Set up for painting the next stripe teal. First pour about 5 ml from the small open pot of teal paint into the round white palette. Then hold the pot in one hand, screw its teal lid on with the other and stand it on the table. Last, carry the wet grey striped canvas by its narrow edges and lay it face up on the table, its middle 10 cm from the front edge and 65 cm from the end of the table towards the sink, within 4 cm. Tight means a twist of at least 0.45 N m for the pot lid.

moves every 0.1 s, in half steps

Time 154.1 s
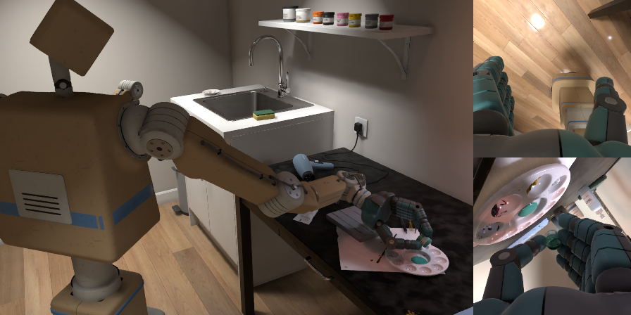C522 R621676513567535435569438537018t500478679i543521683m514521683r486521683l457521683e520630498 L392657659500600500594500466157t500597680i543407683m514407683r486407683l457407683e356620589

R499492493514502512500
R499492493521502517500
R498494495526500521500
R499494493528500522500
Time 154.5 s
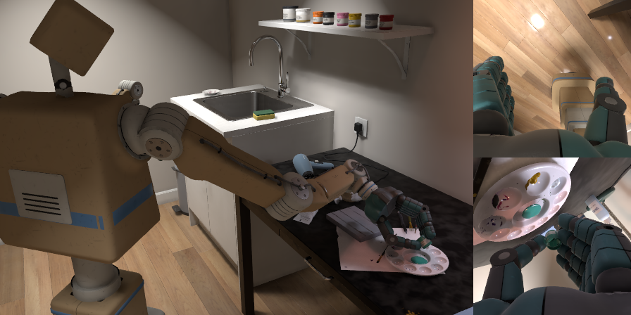C522 R622676513561554442577443528018t500478679i543521683m514521683r486521683l457521683e524628491 L392657659500600500594500466157t500597680i543407683m514407683r486407683l457407683e356620589

R500494494527500524500
R500494496527500524500
R500494496529502524500
R499494493529502524500
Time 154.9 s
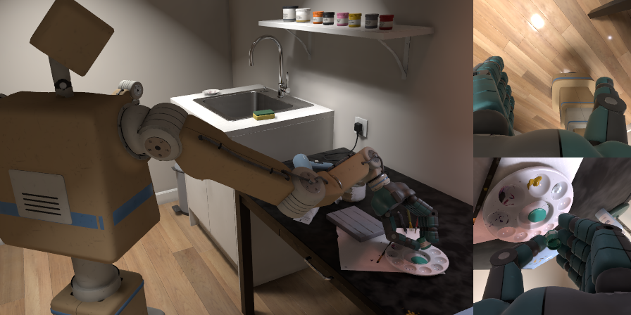C522 R622676512549575455587453517018t500478679i543521683m514521683r486521683l457521683e530621482 L392657659500600500594500466157t500597680i543407683m514407683r486407683l457407683e356620589

R499494493527500524500
R500494496526500521500
R500494496521502517500
R498494495516502513500
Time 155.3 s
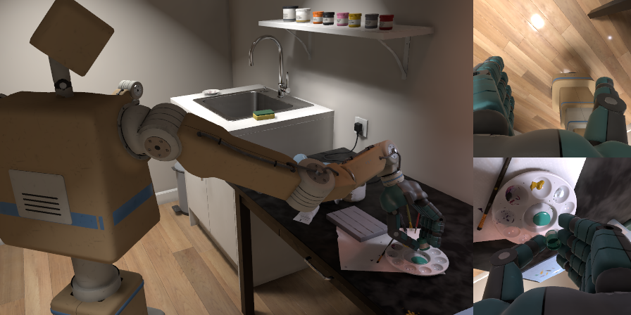C522 R622677512537588469593464509018t500478679i543521683m514521683r486521683l457521683e535614477 L392657659500600500594500466157t500597680i543407683m514407683r486407683l457407683e356620589

hold
hold
hold
hold
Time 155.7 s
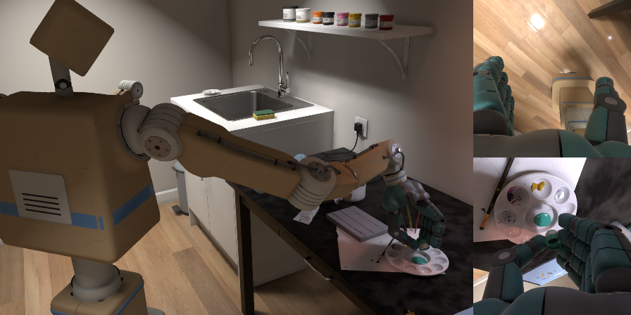C522 R622676512536589471593465508018t500478679i543521683m514521683r486521683l457521683e535613476 L392657659500600500594500466157t500597680i543407683m514407683r486407683l457407683e356620589

hold
hold
R494494498
hold
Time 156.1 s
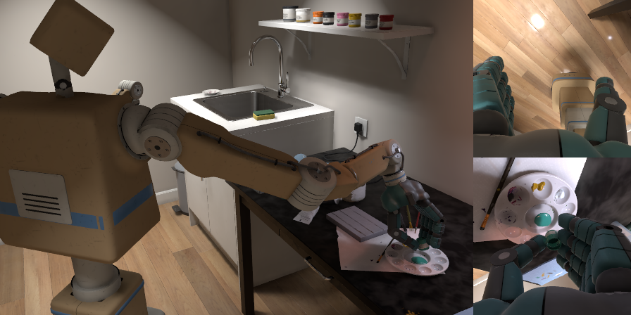C522 R622676512536589471593465508018t500478679i543521683m514521683r486521683l457521683e535613475 L392657659500600500594500466157t500597680i543407683m514407683r486407683l457407683e356620589

hold
hold
hold
hold
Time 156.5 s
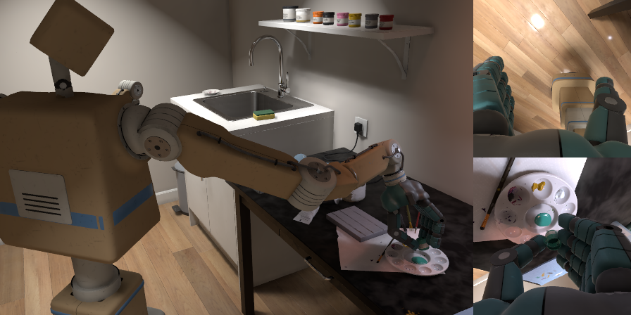C522 R622676512536589471593465508018t500478679i543521683m514521683r486521683l457521683e535613475 L392657659500600500594500466157t500597680i543407683m514407683r486407683l457407683e356620589

hold
hold
hold
hold
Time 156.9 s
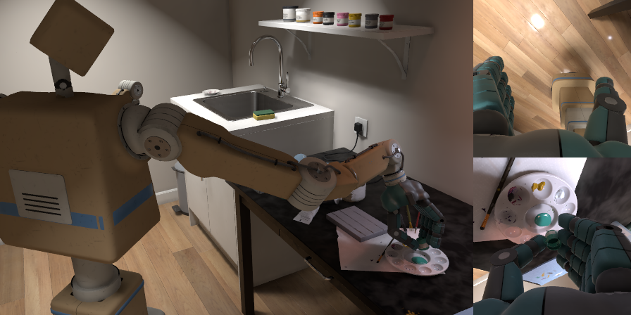C522 R622676512536589471593465508018t500478679i543521683m514521683r486521683l457521683e535613475 L392657659500600500594500466157t500597680i543407683m514407683r486407683l457407683e356620589

hold
hold
hold
hold
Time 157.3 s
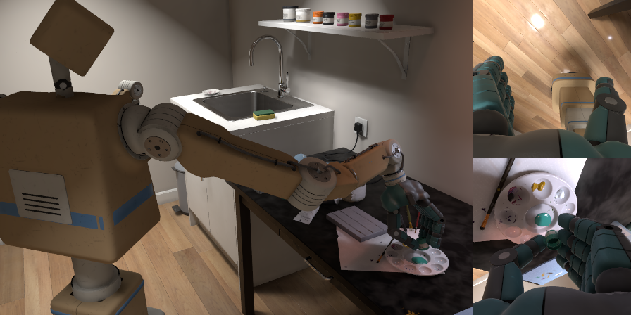C522 R622676512536589471593465508018t500478679i543521683m514521683r486521683l457521683e535613475 L392657659500600500594500466157t500597680i543407683m514407683r486407683l457407683e356620589

hold
hold
hold
hold
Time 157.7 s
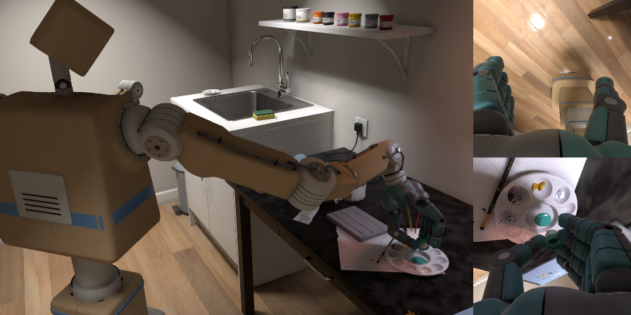C522 R622676512536589471593465508018t500478679i543521683m514521683r486521683l457521683e535613475 L392657659500600500594500466157t500597680i543407683m514407683r486407683l457407683e356620589

hold
hold
hold
hold
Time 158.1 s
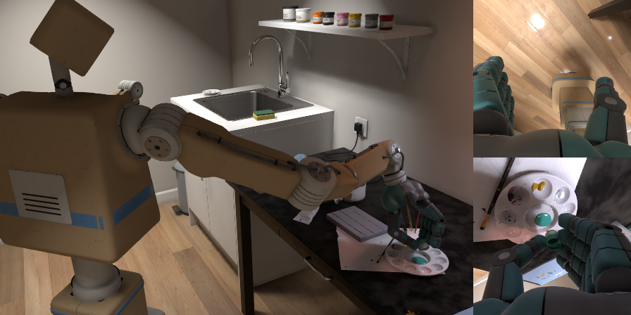C522 R622676512536589471593465508018t500478679i543521683m514521683r486521683l457521683e535613475 L392657659500600500594500466157t500597680i543407683m514407683r486407683l457407683e356620589

hold
hold
hold
hold
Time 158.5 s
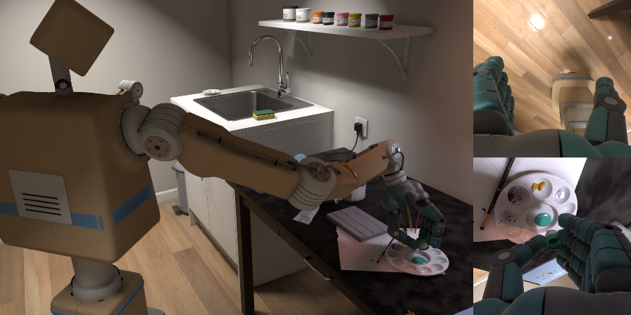C522 R622676512536589471593465508018t500478679i543521683m514521683r486521683l457521683e535613475 L392657659500600500594500466157t500597680i543407683m514407683r486407683l457407683e356620589

hold
hold
hold
hold
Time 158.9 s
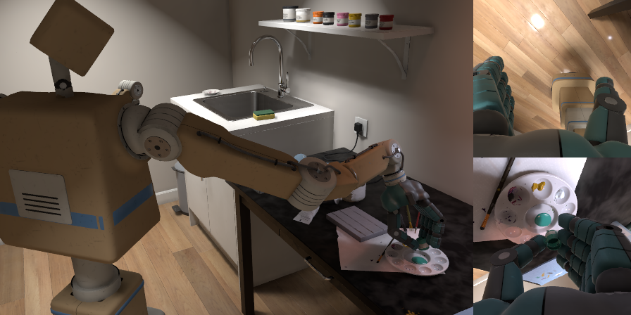C522 R622676512536589471593465508018t500478679i543521683m514521683r486521683l457521683e535613475 L392657659500600500594500466157t500597680i543407683m514407683r486407683l457407683e356620589

hold
hold
hold
hold
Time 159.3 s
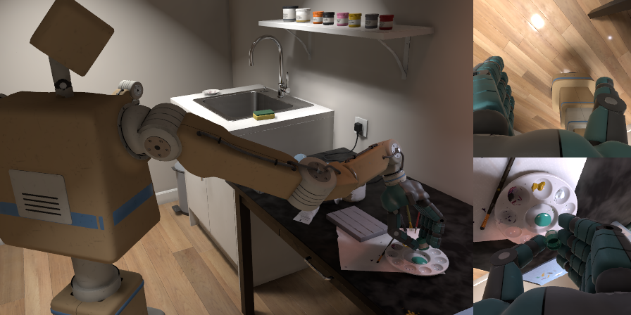C522 R622676512536589471593465508018t500478679i543521683m514521683r486521683l457521683e535613475 L392657659500600500594500466157t500597680i543407683m514407683r486407683l457407683e356620589

R486494509501498503500
R473494524503496503500
R460494540503494503500
R449494553504494506500
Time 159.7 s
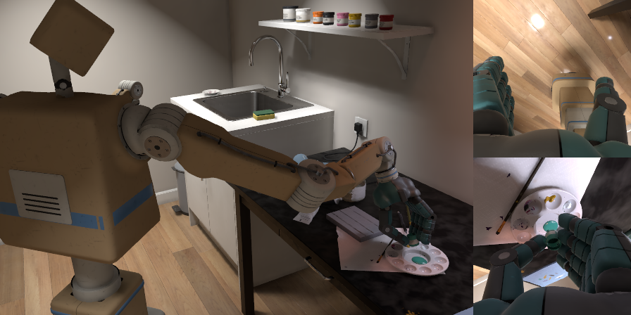C522 R616676519534590474594468511018t500478679i543521683m514521683r486521683l457521683e535614475 L392657659500600500594500466157t500597680i543407683m514407683r486407683l457407683e356620589

R441492562505492509500
R434492568505490509500
R430494569505490509500
R428494568505492509500
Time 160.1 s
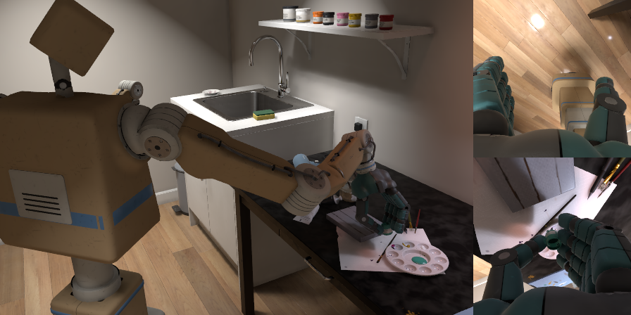C522 R602676534531593480595473517018t500478679i543521683m514521683r486521683l457521683e533618479 L392657659500600500594500466157t500597680i543407683m514407683r486407683l457407683e356620589

R428496566505492509500
R428496566507490509500
R428496566507490509500
R427496564507490509500
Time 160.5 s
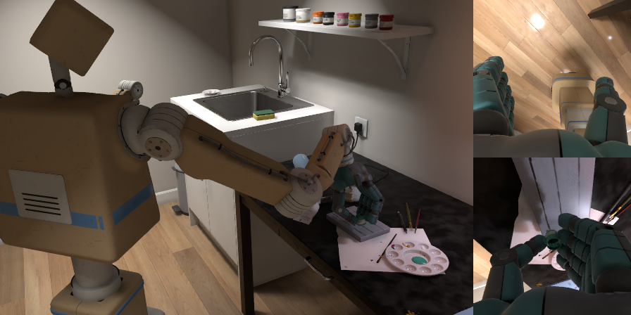C522 R586676549526595486595477523018t500478679i543521683m514521683r486521683l457521683e529623485 L392657659500600500594500466157t500597680i543407683m514407683r486407683l457407683e356620589

R425498563507490509500
R425496563507492509500
R424496562508492507500
R424496560508490507500
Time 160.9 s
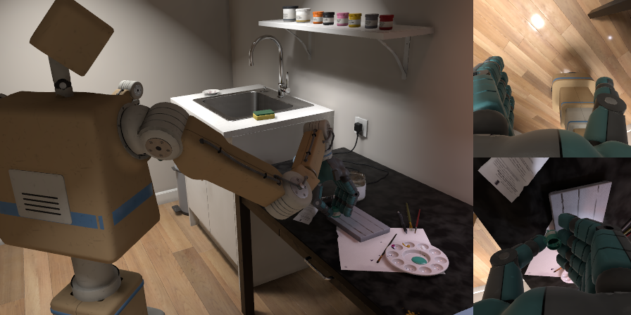C522 R570676564522597493594481528018t500478679i543521683m514521683r486521683l457521683e524628492 L392657659500600500594500466157t500597680i543407683m514407683r486407683l457407683e356620589

R422496559506490507500
R421498559505490509500
R419500558507490509500
R419498556508490507500
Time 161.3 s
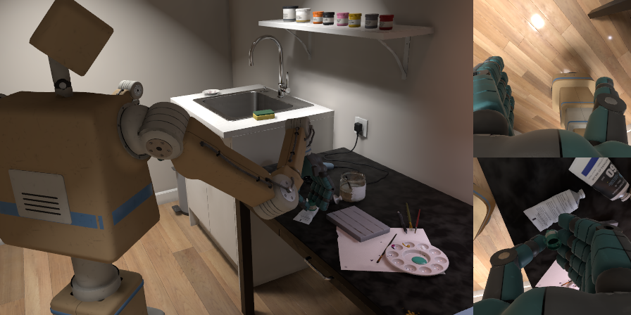C522 R553676577516599499593485535018t500478679i543521683m514521683r486521683l457521683e517633500 L392657659500600500594500466157t500597680i543407683m514407683r486407683l457407683e356620589

R418500554506492507500
R417500551506492507500
R421502546503492508500
R429508538503492508500
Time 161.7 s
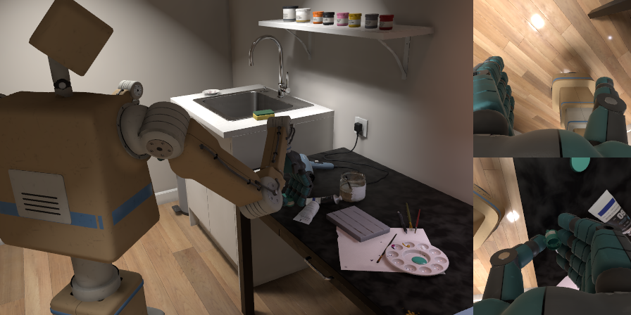C522 R535678588511599503591488540018t500478679i543521683m514521683r486521683l457521683e508638509 L392657659500600500594500466157t500597680i543407683m514407683r486407683l457407683e356620589

R445516530504494506500
R462522519503496503500
R479526509
R488528502
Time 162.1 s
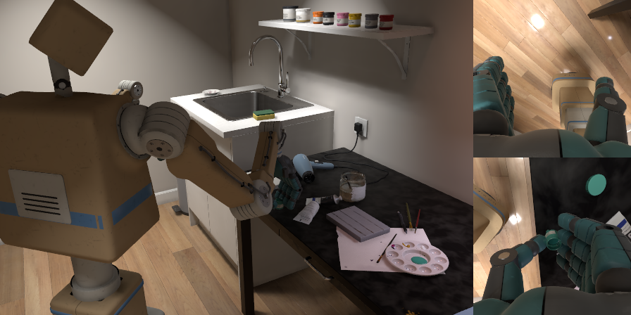C522 R528684592509599504590490542018t500478679i543521683m514521683r486521683l457521683e501641512 L392657659500600500594500466157t500597680i543407683m514407683r486407683l457407683e356620589

R496522499
R499514497
R499508497
R498504499t500506498i500497499r500497499l500497499
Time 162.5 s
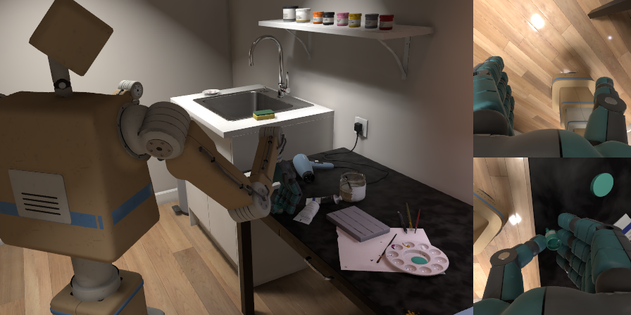C522 R528687593509599505590490542018t500478679i543521683m514521683r486521683l457521683e500642511 L392657659500600500594500466157t500597680i543407683m514407683r486407683l457407683e356620589

Rt500502500i500499500m500499500r500499500l500499500
Rt500499500i500501500m500501500r500501500l500501500
R497496497t500499500i500502500m500502500r500502500l500502500
Rt500498500i500502500m500502500r500502500l500502500
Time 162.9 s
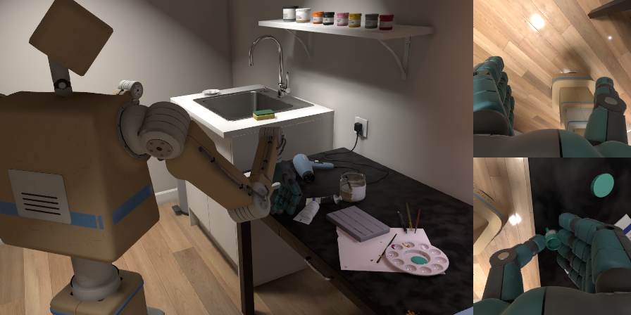C522 R528688593509599505590490542021t500476680i543522684m514522684r486522684l457522684e500642511 L392657659500600500594500466157t500597680i543407683m514407683r486407683l457407683e356620589

Rt500498500i500502500m500503500r500502500l500502500
Rt500494500i500506500m500506500r500506500l500506500
Rt500489500i500509500m500510500r500509500l500509500
Rt500491500m500508500
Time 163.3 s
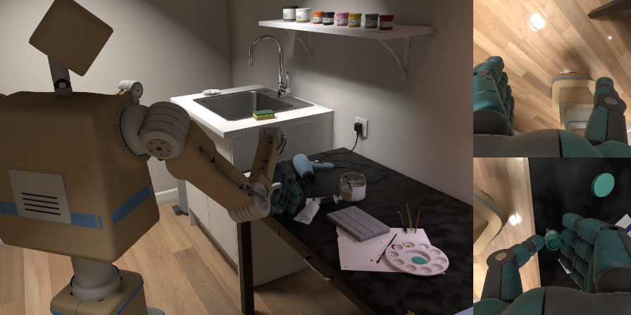C522 R528688593509599505590490542034t500470680i543529684m514529684r486529684l457529684e500642511 L392657659500600500594500466157t500597680i543407683m514407683r486407683l457407683e356620589

hold
hold
hold
hold
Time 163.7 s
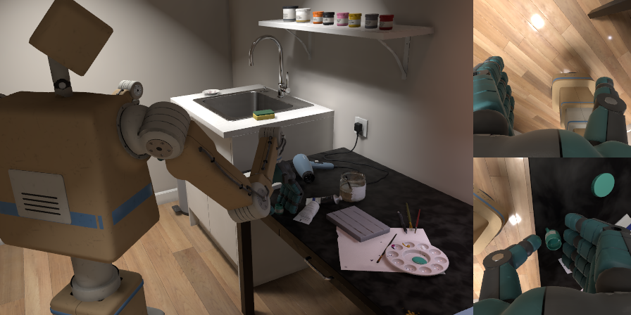C522 R528688592509599505590490542041t500465680i543532684m514532684r486532684l457532684e500642511 L392657659500600500594500466157t500597680i543407683m514407683r486407683l457407683e356620589

hold
hold
Rt500499501
R500496500
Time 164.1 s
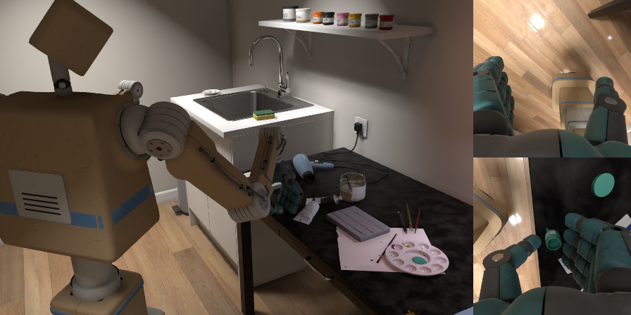C522 R528688593509599505590490542042t500465680i543532684m514532684r486532684l457532684e500642511 L392657659500600500594500466157t500597680i543407683m514407683r486407683l457407683e356620589

hold
hold
R499496497
hold
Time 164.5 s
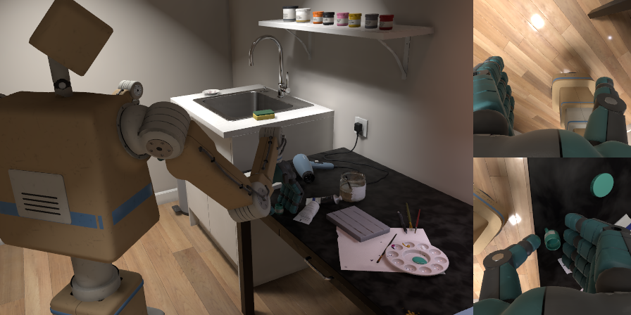C522 R529688593509599505590490542043t500464681i543532684m514532684r486532684l457532684e500642511 L392657659500600500594500466157t500597680i543407683m514407683r486407683l457407683e356620589

hold
hold
hold
R498486499t500499500i500501500m500501500r500501500l500501500
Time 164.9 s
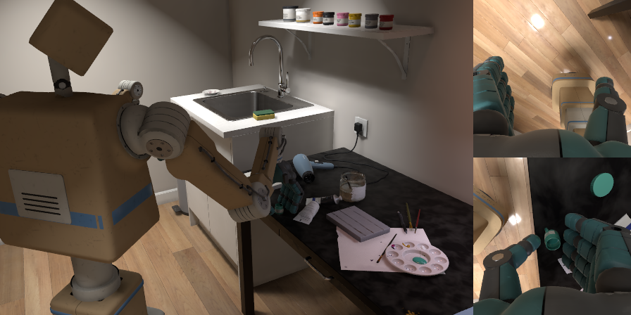C522 R529688593509599505590490542043t500464681i543532684m514532684r486532684l457532684e500642511 L392657659500600500594500466157t500597680i543407683m514407683r486407683l457407683e356620589

R498476499i500502500m500502500r500502500l500502500
R501468509
R504466521t500498500
R510468540t500496500i500504500m500504500r500504500l500504500
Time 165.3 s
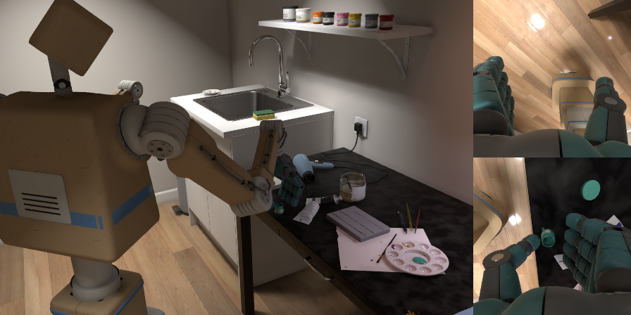C522 R530682596509599505590490542046t500463681i543534684m514534684r486534684l457534684e501639514 L392657659500600500594500466157t500597680i543407683m514407683r486407683l457407683e356620589

R515474555
R519482572499500502500
R522492580
R520498575500500500500
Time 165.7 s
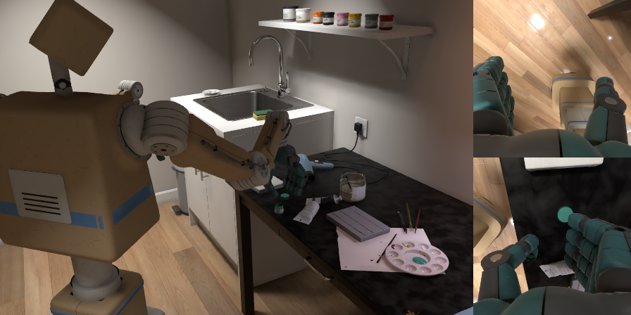C522 R535680613507600503590493542052t500460681i543537684m514537684r486537684l457537684e501626530 L392657659500600500594500466157t500597680i543407683m514407683r486407683l457407683e356620589

R514500562
R509502542503500499500
R504502521 L498496495
R502500505
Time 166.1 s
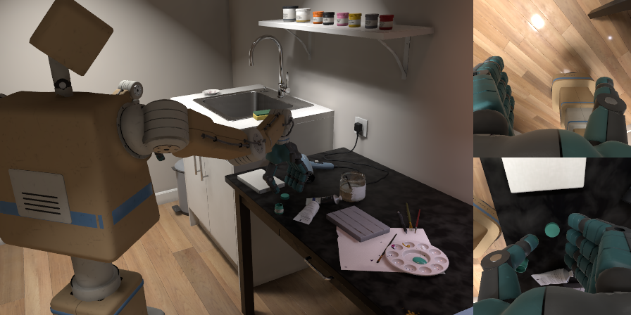C522 R537681621506600503590493542052t500460681i543538684m514538684r486538684l457538684e499612542 L392657659500600500594500466157t500597680i543407683m514407683r486407683l457407683e356620589

hold
R496496494
hold
R496496494t500503500i500497500m500497500r500497500l500497500
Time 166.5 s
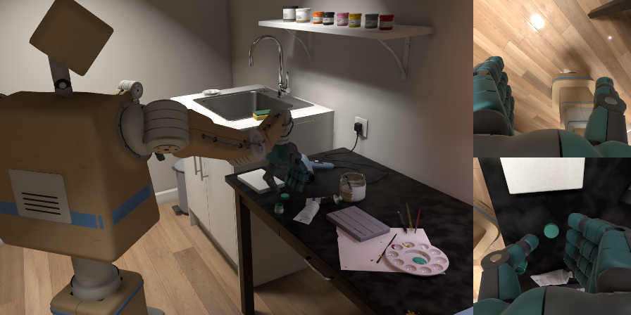C522 R537681622507600503590492542052t500460681i543538684m514538684r486538684l457538684e499613542 L392657659500600500594500466157t500597680i543407683m514407683r486407683l457407683e356620589

R496504494t500504499i500498499m500498499r500498499l500498499
R496516494t500503500i500497500m500497500r500497500l500497500
R496522494t500503500
R497524492t500505499i500498500m500498500r500498500l500498500
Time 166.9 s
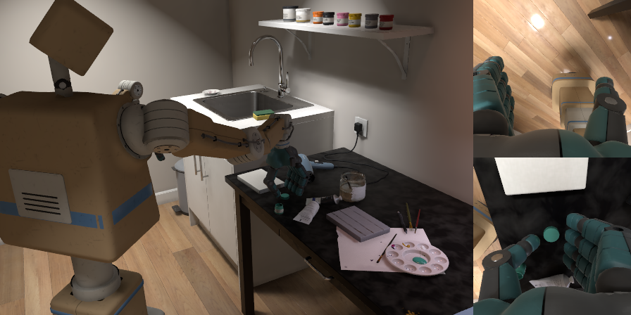C522 R537686622507600503590493542046t500463681i543535684m514535684r486535684l457535684e498612543 L392657659500600500594500466157t500597680i543407683m514407683r486407683l457407683e356620589

R495518491501500498500t500505500i500495500m500495500r500495500l500495500
R493508491i500494500m500494500r500494500l500494500
R492502493t500501500i500499500m500499500r500499500l500499500
R491502490t500506498i500498499m500498499r500498499l500498499
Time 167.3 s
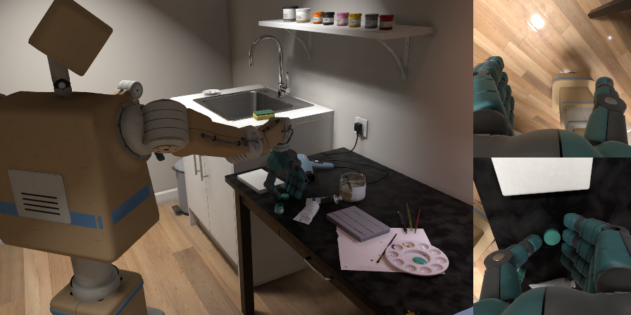C522 R537688622507600503590492542038t500467680i543531684m514531684r486531684l457531684e497611544 L392657659500600500594500466157t500597680i543407683m514407683r486407683l457407683e356620589

R484502487500500500500t500510498i500497499m500497499r500497499l500497499
R476502484t500511497i500495499m500495499r500495499l500495499
R468500478500500500500
R462498476t500493503i500501501m500501501r500501501l500501501
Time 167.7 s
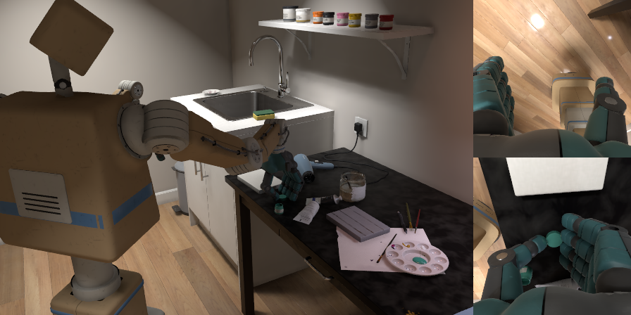C522 R532689619507600503590492543024t500477677i543527683m514527683r486527683l457527683e496619540 L392657659500600500594500466157t500597680i543407683m514407683r486407683l457407683e356620589

R459496477499500502500t500490504i500502501m500502501r500502501l500502501
R459496477t500488504
R459498477499500504500t500490502
R459500477t500491502
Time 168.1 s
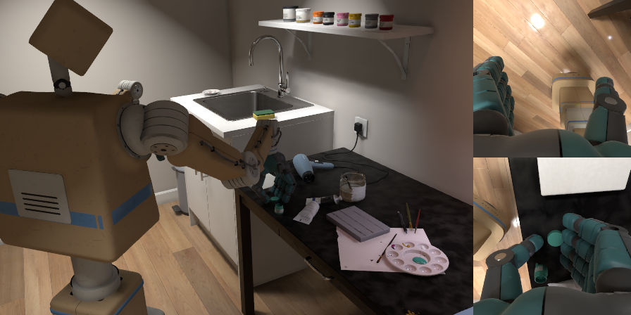C522 R524688616506600503590493543035t500468681i543528684m514528684r486528684l457528684e494627534 L392657659500600500594500466157t500597680i543407683m514407683r486407683l457407683e356620589

R459500477t500493501
R459502477497500503500
R465502480
R470500484t500499500
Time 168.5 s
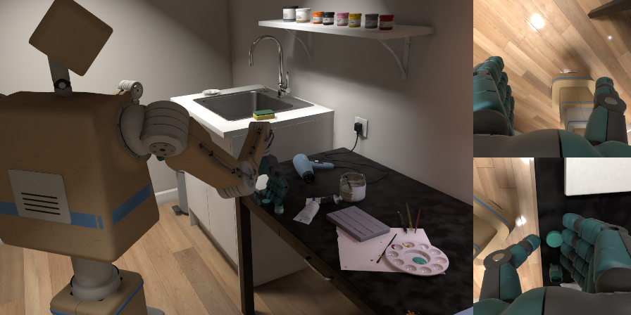C522 R516689612505600502590495543039t500464681i543528684m514528684r486528684l457528684e491633530 L392657659500600500594500466157t500597680i543407683m514407683r486407683l457407683e356620589

R475496486t500504499
R481496488
R487496490
R490496494
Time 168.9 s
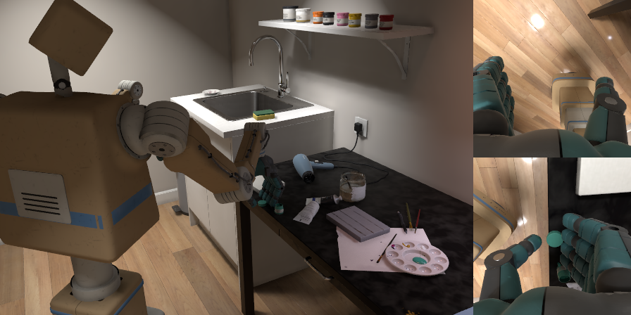C522 R513689610504600502590495543036t500467681i543528684m514528684r486528684l457528684e489636528 L392657659500600500594500466157t500597680i543407683m514407683r486407683l457407683e356620589

Rt500502500
hold
hold
R499498497501500496500
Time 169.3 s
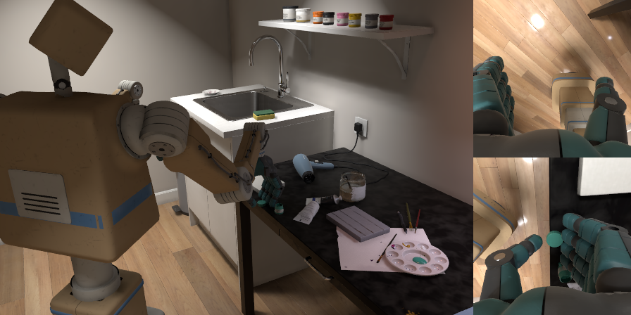C522 R513689610505600502590495543035t500468680i543528684m514528684r486528684l457528684e489637528 L392657659500600500594500466157t500597680i543407683m514407683r486407683l457407683e356620589

R500500496506500491500
R498502495508500486500
R498504495509500484500
R497504497509498482500
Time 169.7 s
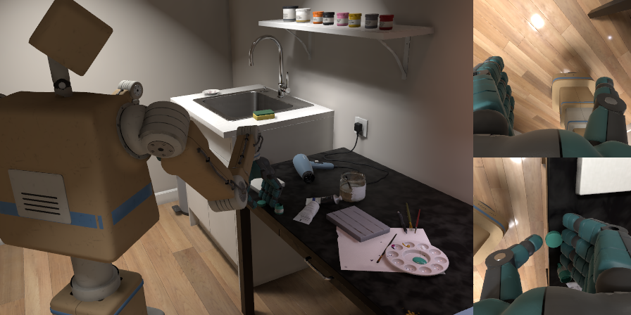C522 R513690609515599508589483542034t500468680i543528684m514528684r486528684l457528684e485641525 L392657659500600500594500466157t500597680i543407683m514407683r486407683l457407683e356620589

R498504495507500481500
R497504497506500485500
R497502497504500489500
R499500497
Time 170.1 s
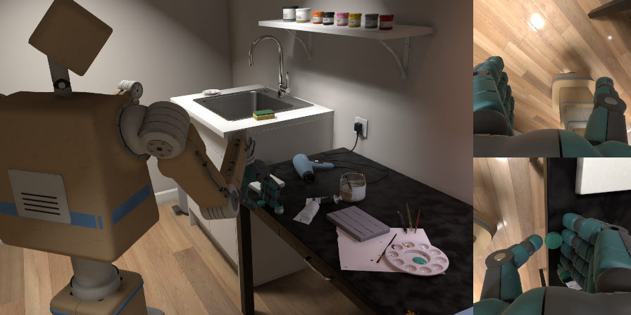C522 R512692609525596512587472541035t500468680i543528684m514528684r486528684l457528684e479646521 L392657659500600500594500466157t500597680i543407683m514407683r486407683l457407683e356620589

R499498497501500498500
hold
Rt500503500i500497500m500497500r500497500l500497500
Rt500505500i500495500m500495500r500495500l500495500
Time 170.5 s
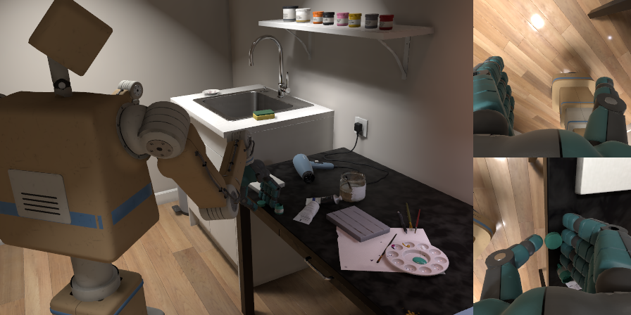C522 R513692609525596512587472541033t500469680i543527684m514527684r486527684l457527684e479646521 L392657659500600500594500466157t500597680i543407683m514407683r486407683l457407683e356620589

Rt500505500i500495500m500495500r500495500l500495500
Rt500505500i500495500m500495500r500495500l500495500
Rt500502500i500499500m500499500r500499500l500499500
R499500497t500505498i500498499m500498499r500498499l500498499
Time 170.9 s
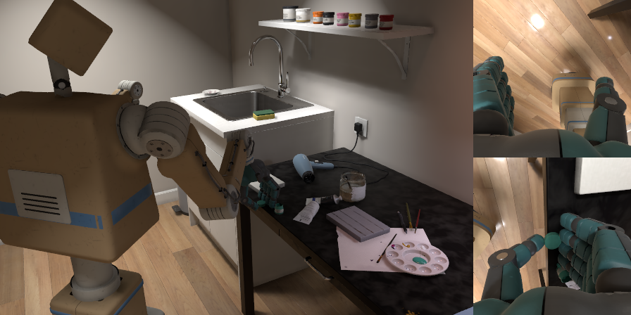C522 R513691609526596512587472541027t500472681i543524684m514524684r486524684l457524684e479646521 L392657659500600500594500466157t500597680i543407683m514407683r486407683l457407683e356620589

Rt500509496i500497498m500497498r500497498l500497498
Rt500511496i500496498m500496498r500496498l500496498
Ri500495499m500495499r500495499l500495499
hold
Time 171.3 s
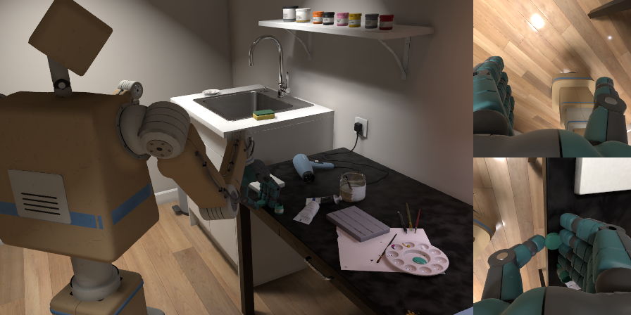C522 R513691609525596512587472541024t500474679i543524683m514524683r486524683l457524683e479646521 L392657659500600500594500466157t500597680i543407683m514407683r486407683l457407683e356620589

Rm500495499
hold
hold
R499492497
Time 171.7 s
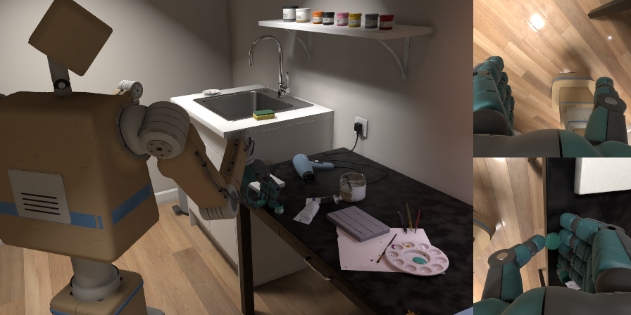C522 R513691609525596512587472541024t500474679i543524683m514524683r486524683l457524683e479646521 L392657659500600500594500466157t500597680i543407683m514407683r486407683l457407683e356620589

R500482496
R505466493
R509454488
R517452479
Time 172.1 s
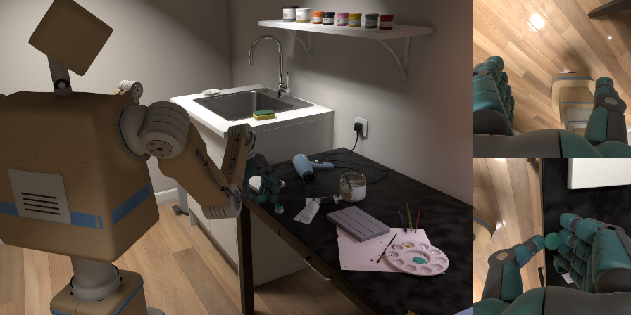C522 R514684608525596512587472541024t500474679i543524683m514524683r486524683l457524683e481646521 L392657659500600500594500466157t500597680i543407683m514407683r486407683l457407683e356620589

R525460469
R535474460
R539486455
R538496453
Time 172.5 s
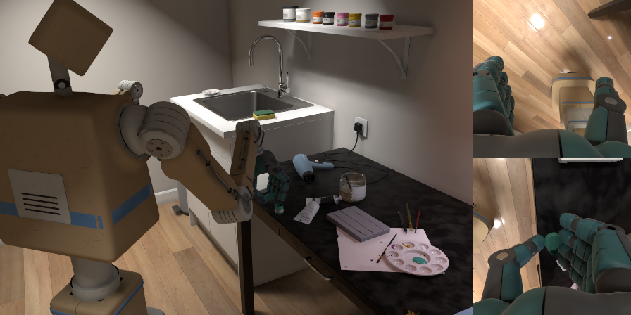C522 R522680599525596512587472542024t500474679i543524683m514524683r486524683l457524683e488646515 L392657659500600500594500466157t500597680i543407683m514407683r486407683l457407683e356620589

R536502458
R529506466
R520506476
R510504485
